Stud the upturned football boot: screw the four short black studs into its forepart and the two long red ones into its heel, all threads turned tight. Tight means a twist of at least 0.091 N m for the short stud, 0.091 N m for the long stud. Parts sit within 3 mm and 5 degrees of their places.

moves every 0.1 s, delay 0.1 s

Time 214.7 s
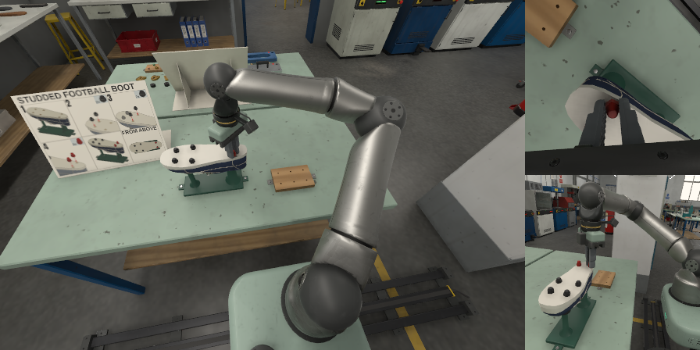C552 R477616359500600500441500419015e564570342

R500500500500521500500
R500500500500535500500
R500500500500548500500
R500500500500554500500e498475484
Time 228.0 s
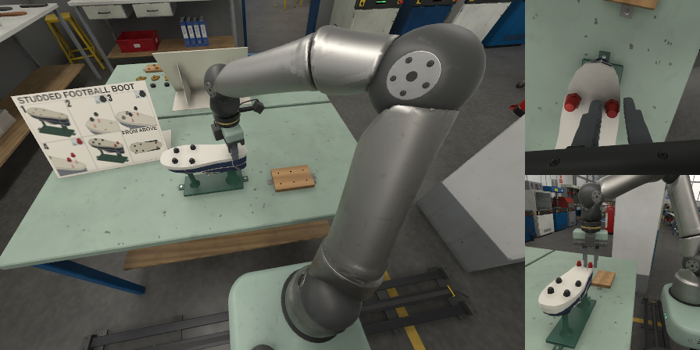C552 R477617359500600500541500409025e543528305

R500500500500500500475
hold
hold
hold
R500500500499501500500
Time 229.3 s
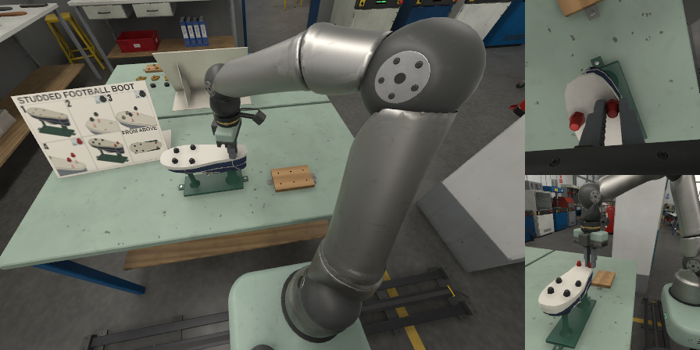C552 R477617359500600500487499401015e538526301

R500500500500501500500
R500500500500502500500
hold
R500500500500502500500
hold
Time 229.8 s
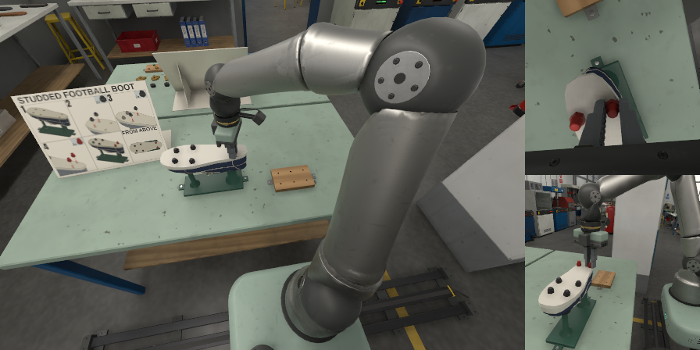C552 R477617359500600500485500401015e538526301

hold
R500500500500501500525
hold
hold
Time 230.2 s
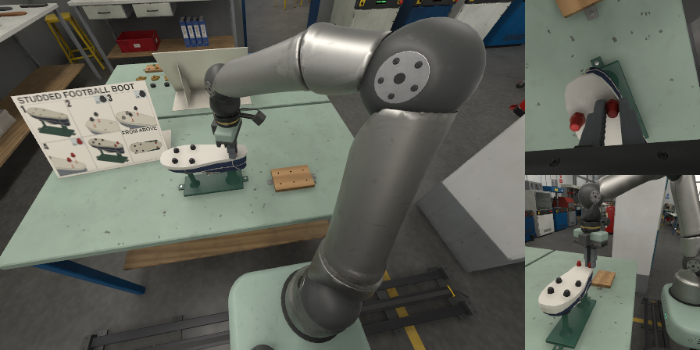C552 R477617359500600500485500401039e538526301

hold
R500497500
R500492500
R500485499501498500500
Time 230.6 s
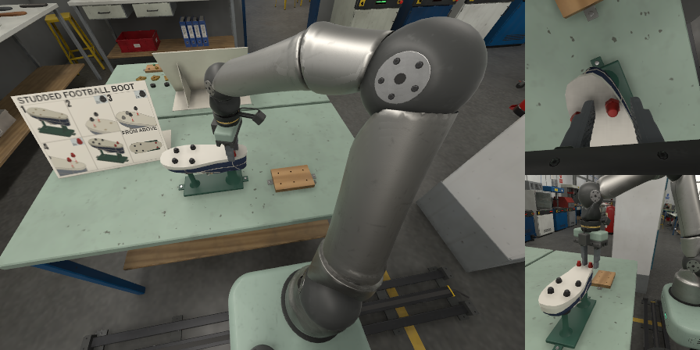C552 R477615359499600500484500401040e538526300

R500479498501495500500e497494485
R500475496502489501500e497493480
R499474493503480502500e498492475
R499477491505473502500
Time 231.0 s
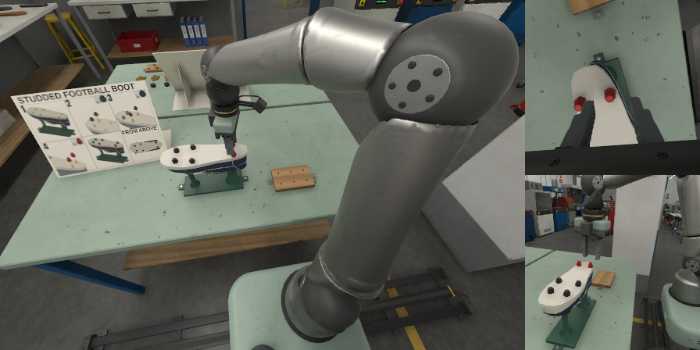C552 R476605358498600503502503400040e537523291

R499481489507468501500
R499485488507467501500e475490450
R499488489507469500500e453493441
R498489490507470499500e451499445
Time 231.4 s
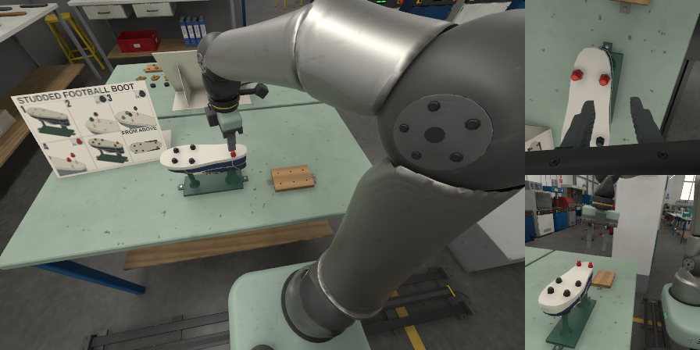C552 R476598353493599511548513413040e525519271

R499487490508469499500e466503456
R499485488509465499500
R499484486511462498500
R499486487511464496500e497505469
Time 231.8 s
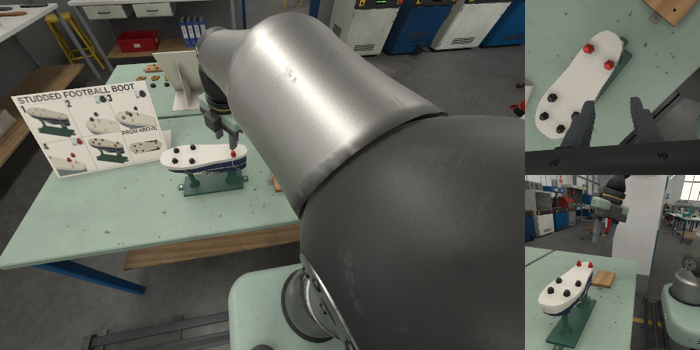C552 R475591348487597520584522451040e514521251

R499488490510469496500e506503478
R500491493507478497500e509501487
R500494495504487498500e506500492
R500498498502494499500e503500497
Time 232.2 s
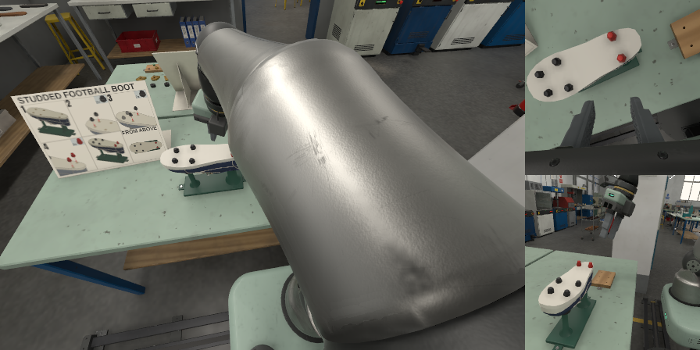C552 R475587344483595526597522486040e516522244

hold
hold
hold
hold
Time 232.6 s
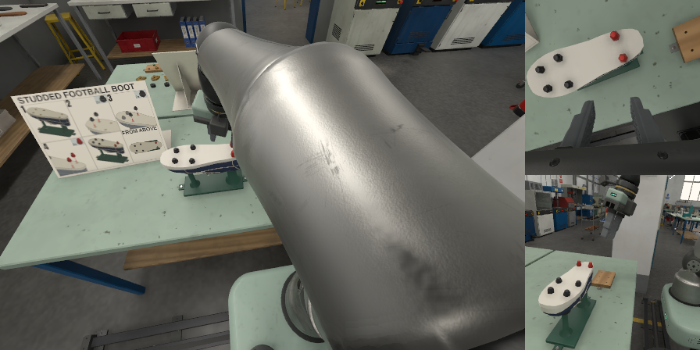C552 R475587344483595527597521487040e517522244

hold
hold
hold
hold
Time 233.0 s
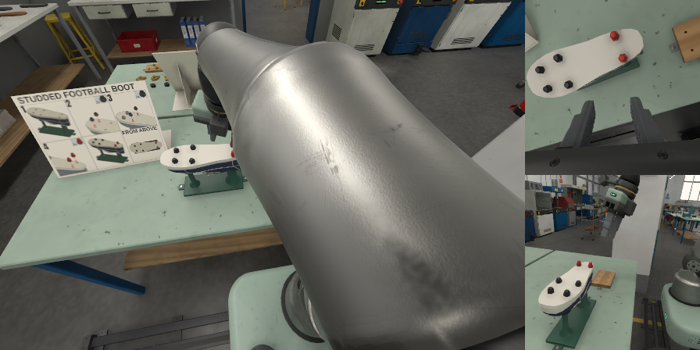C552 R475587344483595527597521487040e517522244

hold
hold
hold
hold
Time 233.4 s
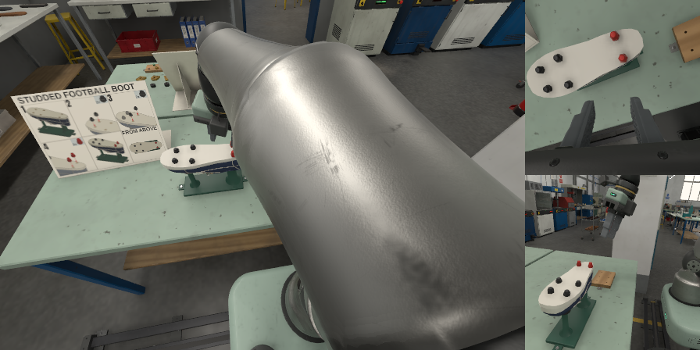C552 R475587344483595527597521487040e517522244

done
